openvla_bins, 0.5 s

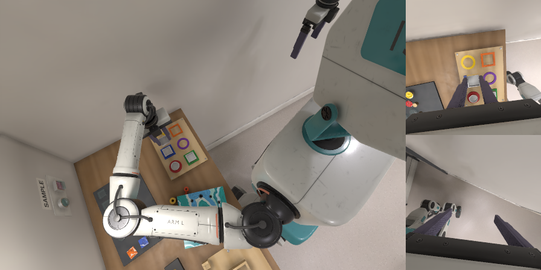R 399 -354 788, 7 39 92, 70 -68 24, 128. L -161 19 821, 11 40 91, 86 -50 12, 35. Base. Camera 835, -6 -39 -92

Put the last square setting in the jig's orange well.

128 128 128 128 128 128 255 152 87 166 127 131 129 52 128 128 128
